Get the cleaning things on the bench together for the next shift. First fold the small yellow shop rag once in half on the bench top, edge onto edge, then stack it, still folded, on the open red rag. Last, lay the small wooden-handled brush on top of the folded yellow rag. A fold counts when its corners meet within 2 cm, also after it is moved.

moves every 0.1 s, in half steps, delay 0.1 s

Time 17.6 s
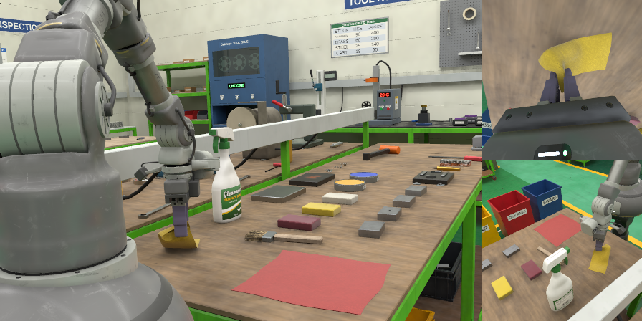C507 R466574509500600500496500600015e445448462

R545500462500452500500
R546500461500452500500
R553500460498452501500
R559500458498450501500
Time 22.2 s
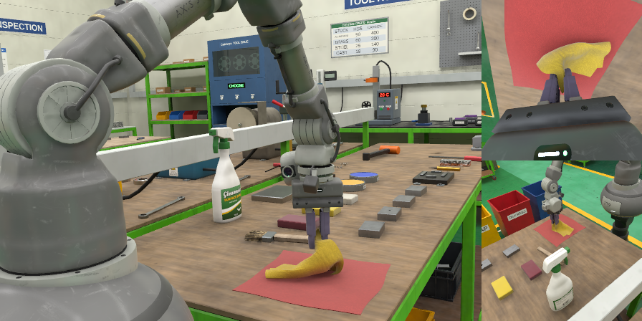C507 R535572474500600499400500506014e502446435

hold
hold
hold
hold
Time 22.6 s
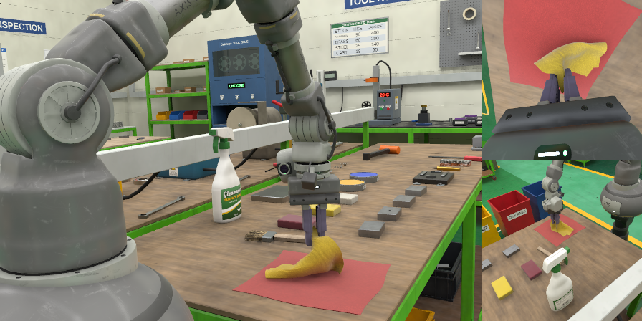C507 R534571475500600499400500504014e502446435

hold
R493478500
R485456502
R478432502
R473422503501500502500
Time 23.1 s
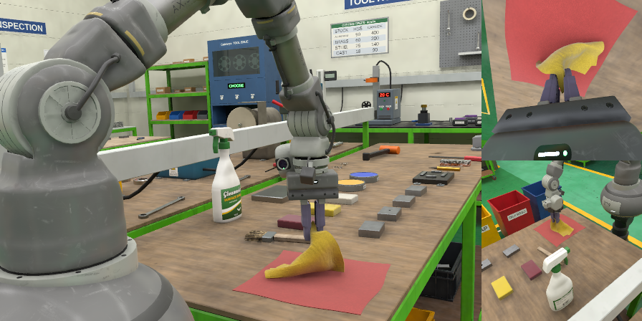C507 R532566475501600500400501504014e499442433

R472416504
R470414505
R465414508
R458418512
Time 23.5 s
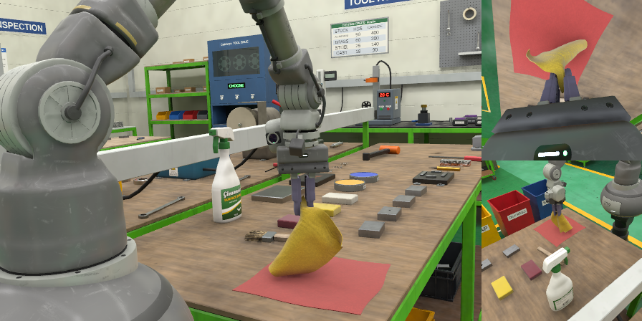C507 R528552476500600500400500504014e493433428

R447426517
R436434522
R424444529
R417454534
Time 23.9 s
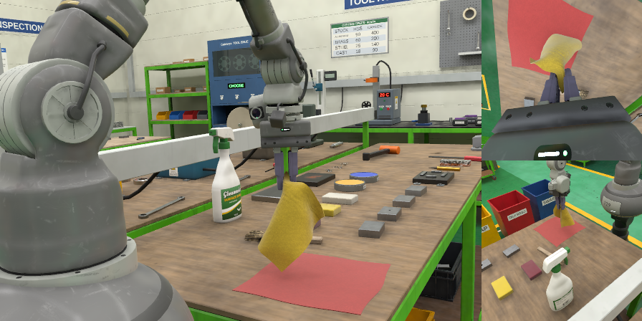C507 R518541479500600500400500504014e485426426

R412462537
R410466538
R410468538
R414470536
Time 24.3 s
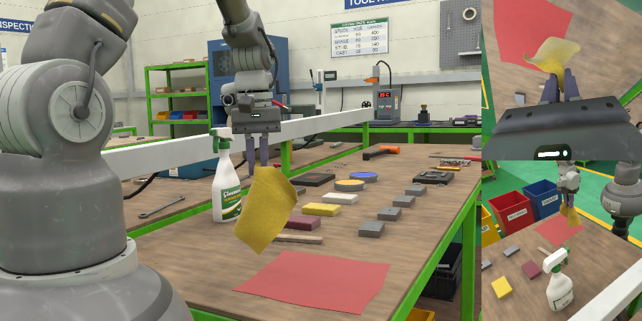C507 R504535485500600500400500504014e477423426

R428476532
R444482524
R466488514
hold
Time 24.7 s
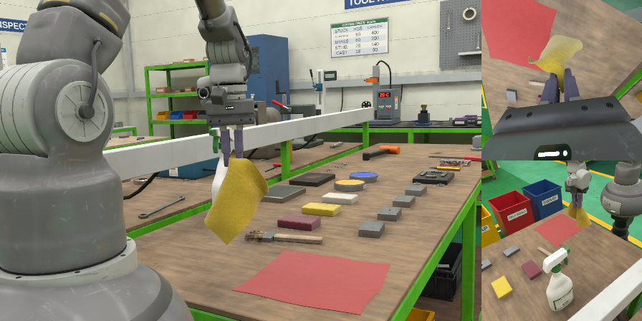C507 R494532490500600500400500504014e472421427

hold
hold
hold
hold
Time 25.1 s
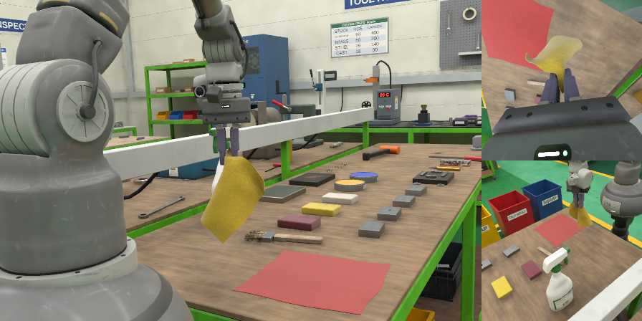C507 R493532490500600500400500504014e471421427

hold
hold
hold
hold
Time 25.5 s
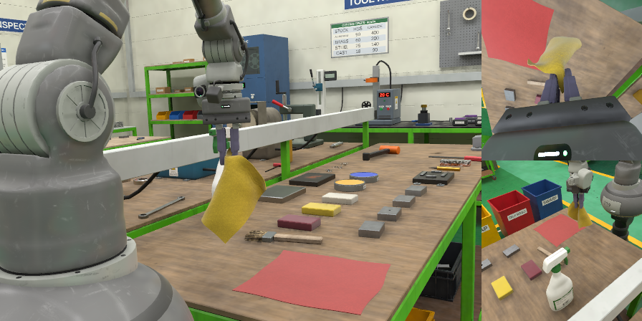C507 R493532490500600500400500504014e471421427

hold
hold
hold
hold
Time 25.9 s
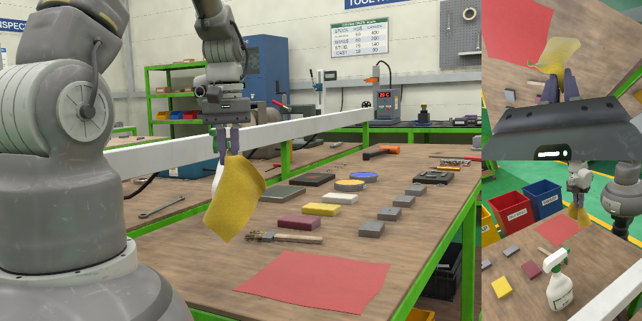C507 R494532490500600500400500504014e471421427

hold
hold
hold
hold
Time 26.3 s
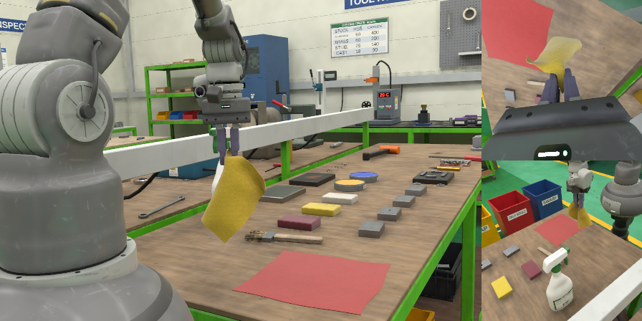C507 R494532490500600500400500504014e471421427

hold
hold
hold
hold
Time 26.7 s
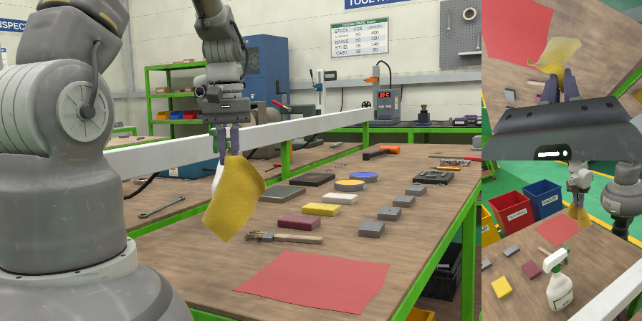C507 R494532490500600500400500504014e471421427

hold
R496500498500492500500
R493502497500482500500
R490506495500468500500
R486508492500460500500
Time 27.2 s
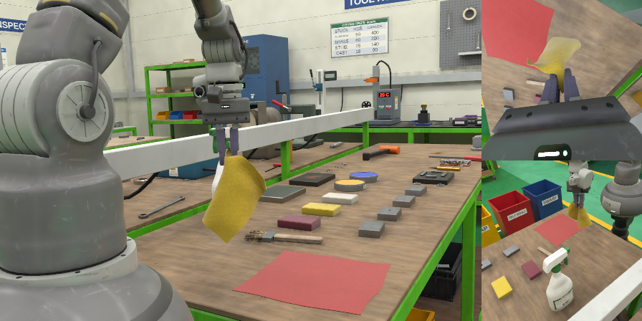C507 R493532490500600500400500499014e472421427

R483510492500454500500
R482510490500452500500
R482510490500452500500
R483510492500450500500
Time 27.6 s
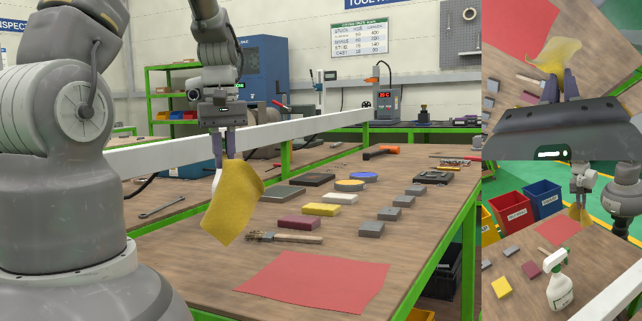C507 R490533488500600500404500474014e472421426

R483510492500450500500
R482510490500450500500
R482510490500452500500
R482508490501452502500
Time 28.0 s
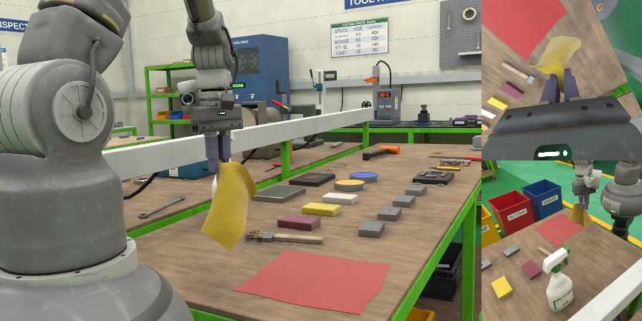C507 R488535487500600500415500448014e473421425

R482510490499452503500
R482510490498450501500
R484510489498450501500
R482510490500450500500
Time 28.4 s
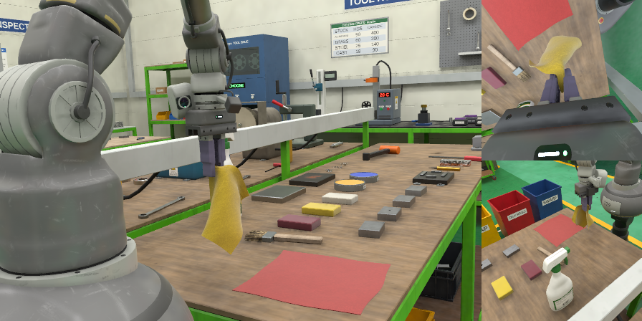C507 R485537486499600500432500427014e474421424

R480510491500450500500
R479512492500452500500
R475514494502452499500
R468518499502454499500
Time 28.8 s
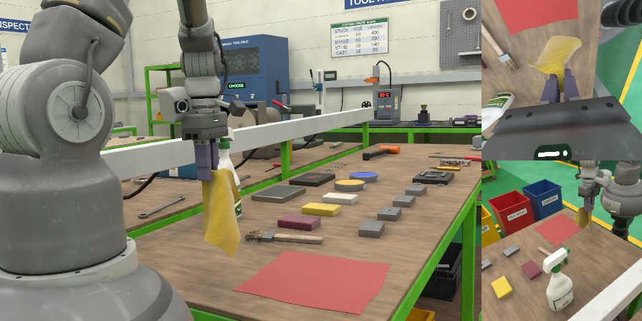C507 R482538484500600500452500412014e475421424

R455526507503462498500
R440536517504474500500
R430544523506486498500
R428548532509492499500
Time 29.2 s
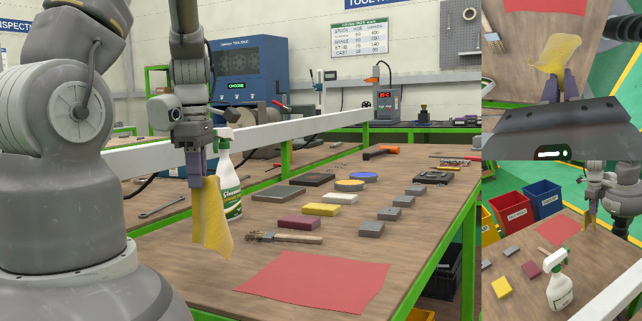C507 R474543486500600502474502403014e474423428

R441548545511494498500
R460548561511494498500
R486546575509496499500
R504546581509496499500
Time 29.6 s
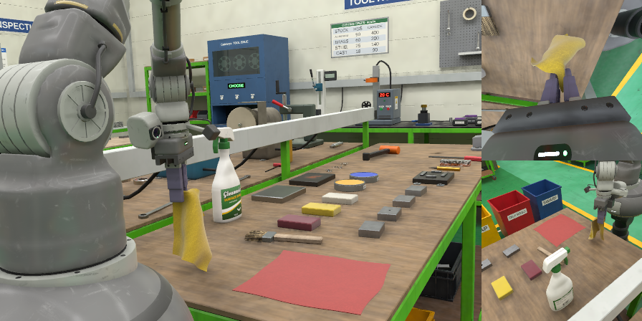C507 R465551493501600507478507403014e472428438

R515546583511496498500
R519548583512494497500
R523552580512494497500
R525558577511496498500
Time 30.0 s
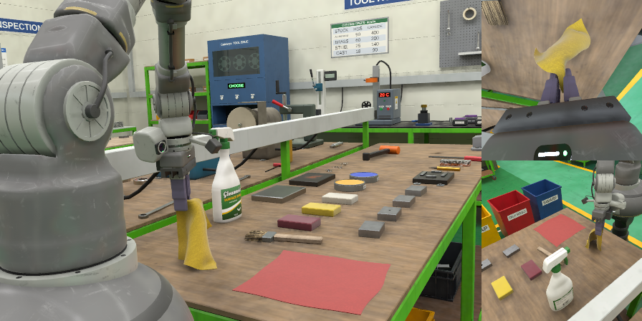C507 R467559506502599512480512403013e473437447

R524562572506502498500
R520564565502508499500
R499562555496512500500
R474560545494516502500
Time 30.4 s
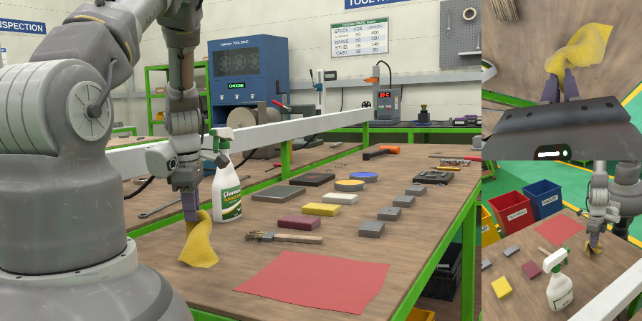C507 R470569518503599514480514403013e475448456

R447552532492518503500
R428546524491518501500
R419536530490518504500
R424528541490518504500
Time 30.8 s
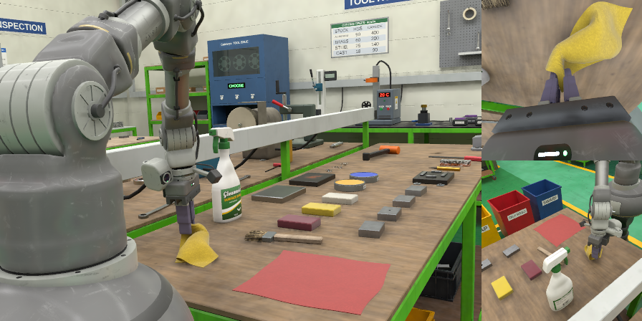C507 R462578523503600509470509405014e468457464

R443520560489520505500
R465512572490518504500
R486506571490516504500
R498502560495512503500
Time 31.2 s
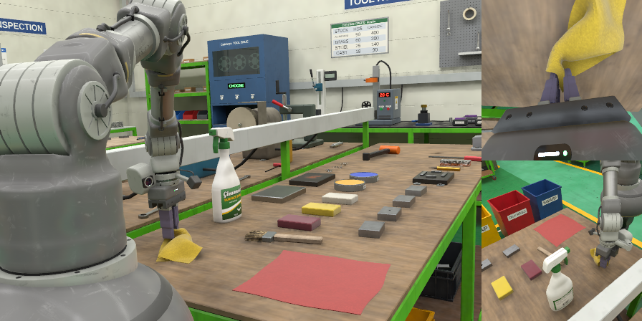C507 R454581533501600502460502408014e464468470

R503500538497508502500
hold
hold
hold
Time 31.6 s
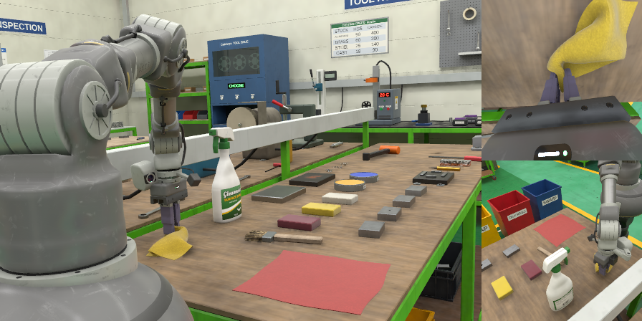C507 R454581539500600500456500410014e463473471

R500498500
hold
hold
R500498500500500500534
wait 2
R499500498
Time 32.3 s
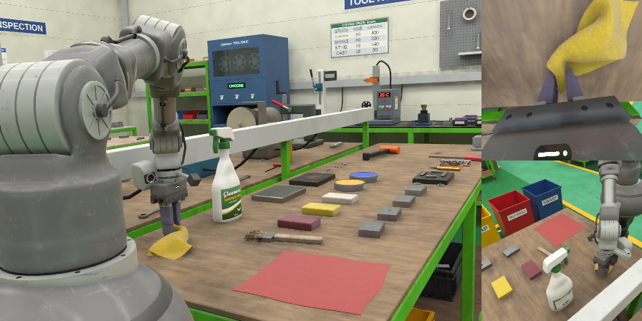C507 R454581539500600500456500410043e463473471

hold
hold
R500496500
R501478502
R500458504500502500500
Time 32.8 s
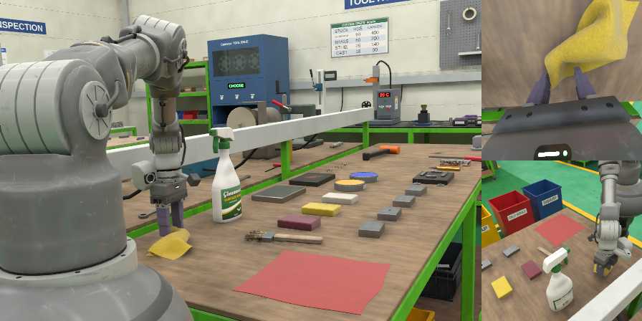C507 R454581539500600500456500410048e463472471

R498446504500512500500
R494448499500524500503
R491460494500536500500
R491474489500542500500
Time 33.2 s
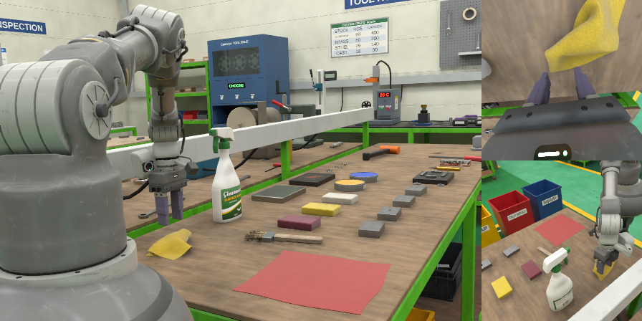C507 R453573539500600500447500415049e462467470

R491486489500546500500
R491492489500548500500
R490496488500548500500
R490496488500548500503
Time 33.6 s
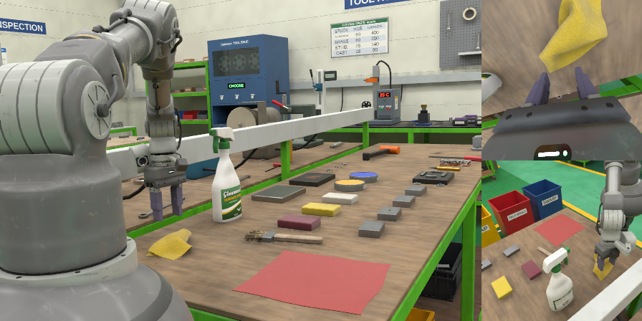C507 R452571538500600500427500432051e460464469

R490498488500548500500
R490500488500548500500
R490502488500548500500
R490504488500548500500
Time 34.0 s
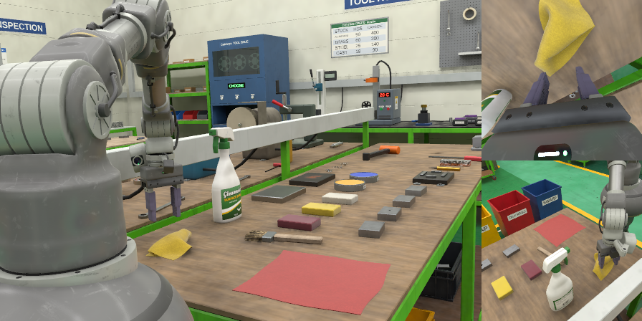C507 R450571536500600500411500454054e457461468

R491506486500548500500
R490508488500548500503
R490510488500548500500
R491512489500548500500
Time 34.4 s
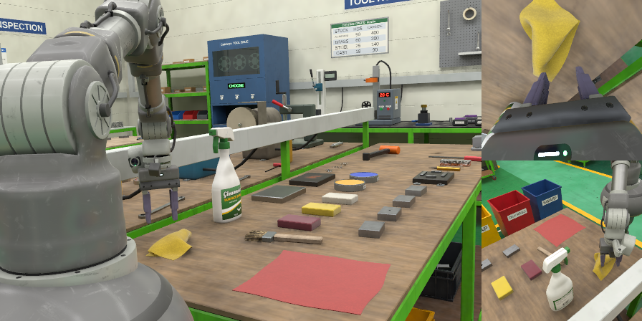C507 R448572534500600500402500479054e454460468

R491514489500546500500
R491516489502546499500
R491520489500544500500
R492520491500542500500
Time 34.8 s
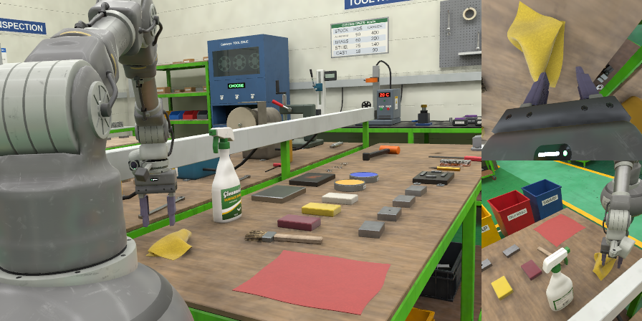C507 R447574532500600500400500502057e451460468

R494518494500534500500
R495514496500526500500
hold
hold
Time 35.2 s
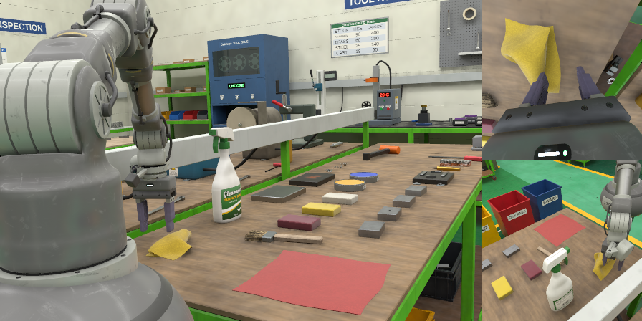C507 R446577531500600500402500522057e448461469

hold
hold
R496506498499508498500
R493516500501516497500
R490526499501520497500
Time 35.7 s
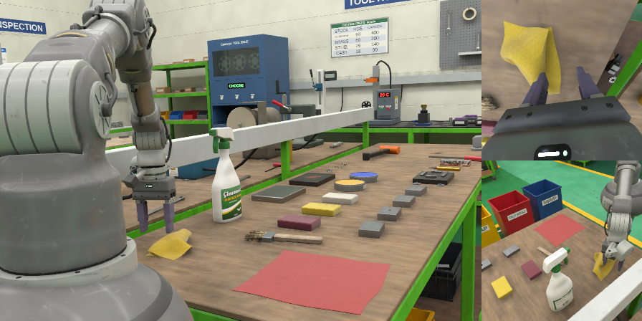C507 R446578531500600500403500525057e447462469

R491532501501520497500
R499532498
R508530495
R518520491
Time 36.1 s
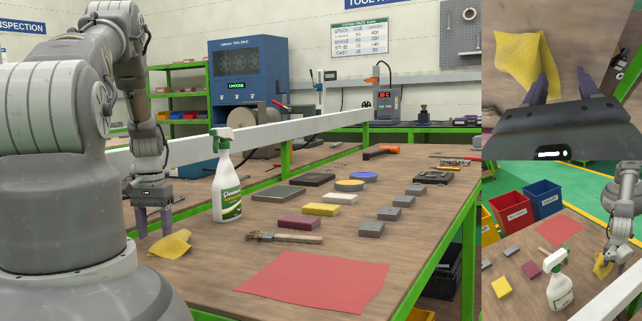C507 R445583531501600500406501534057e445466471

R526510488
R530504488
R529500489
R519500493
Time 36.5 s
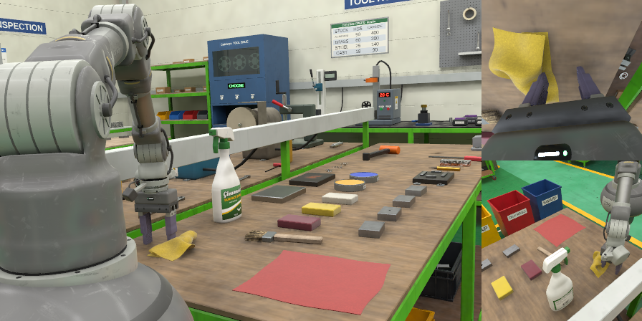C507 R449585530501600500406501534057e448465471

hold
hold
hold
R508496497499500498488
R514492496499500498473
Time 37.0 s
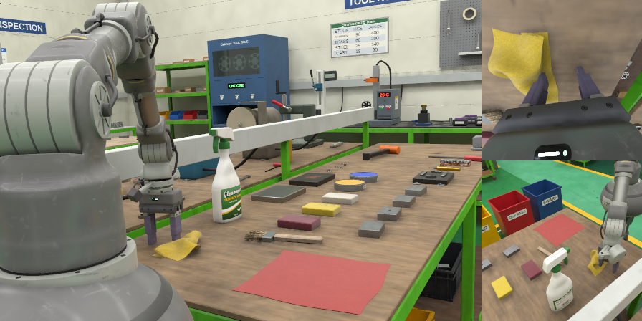C507 R450585529501600500406501534057e448465471

R519492493498500497500
R521494492498500497460
R521498492497500495460
R523498492497502495470
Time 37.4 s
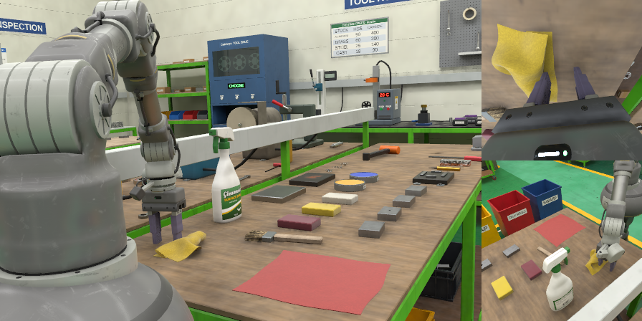C507 R453584528503600499406503534025e449464470

R523498492498502494500
R521498492
R513500494500500496500
R507500496
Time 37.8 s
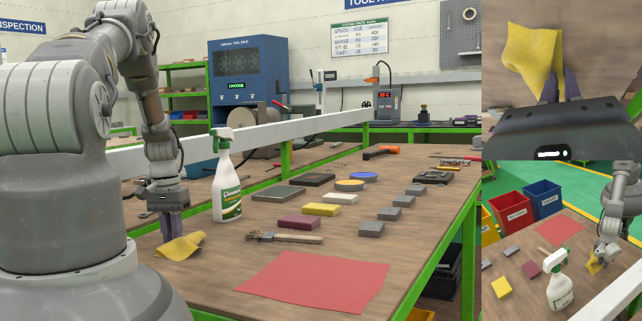C507 R457584527506600498407506535002e449464470

hold
hold
hold
hold
R500502500
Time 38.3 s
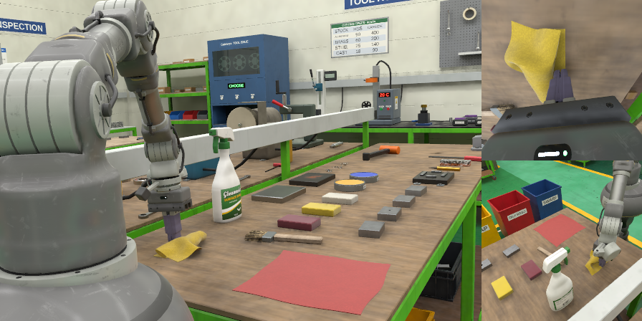C507 R457584526507600498407507535001e449464470

R500508500
R500512500499498503500
R499512498
R500510500
R500508500500500500500
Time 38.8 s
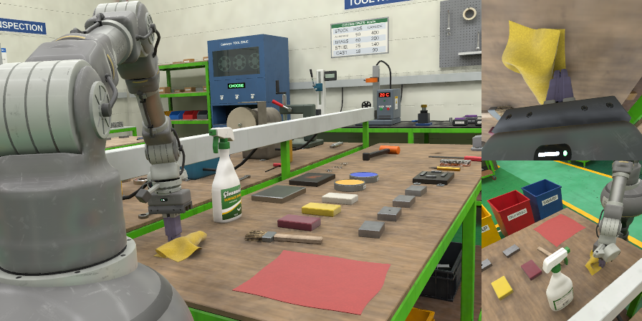C507 R457586526506600497406506534001e450465470

R500510500
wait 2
R500508500500500500508
R502508499
R503506498500500500518
hold
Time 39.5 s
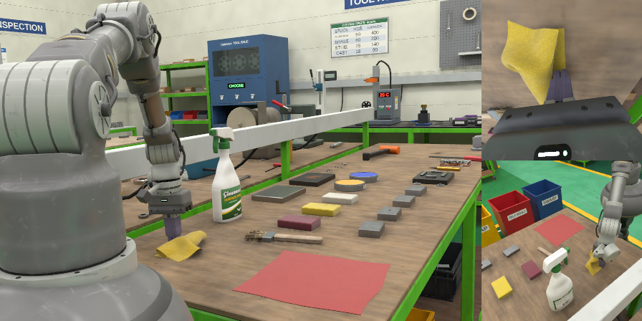C507 R457586526506600498406506534001e450465470

R505504497499500498530
hold
R501506497499500498512
R502506496
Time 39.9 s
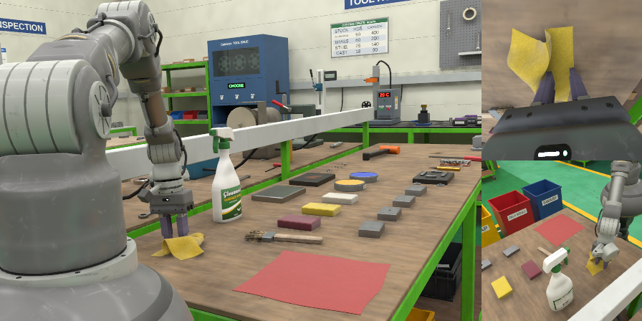C507 R458585526506600498406506534040e450465470

R503506498500500500513
R505506497
R502506496499500498509
R504504495499500498500
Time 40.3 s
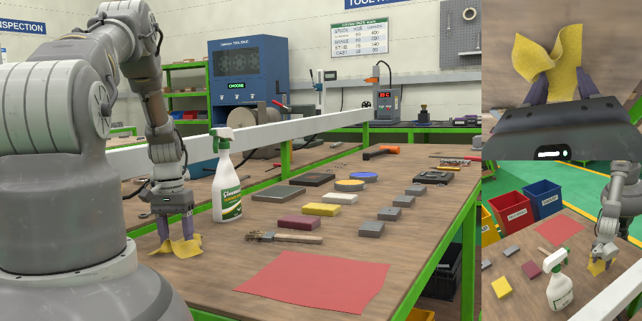C507 R459585526506600498406506534063e451464470

R502506496
hold
hold
hold
